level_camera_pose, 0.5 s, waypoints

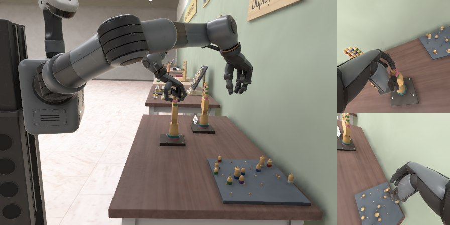R 236 114 854, 0 100 1, 81 0 59, 22, tips 17 27 123, 25 66 125, 6 66 124, -13 40 67. L 36 213 1109, 6 98 -19, -96 0 -27, 9, tips 16 -28 107, 25 -63 109, 6 -45 64, -13 -42 57. Base. Camera 1156, 1 23 97, 100 -3 0
R559528464500600501581500559022t500500500i500500500m500500500r500500500 L509553527506598481404500473009t500500500i500500500m500500500r500500500 B500500500

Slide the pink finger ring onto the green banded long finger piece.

R559528463500600501581499558022t500499500 L509556527506598480404500473000t501495498i500507496r500501500 B500500501
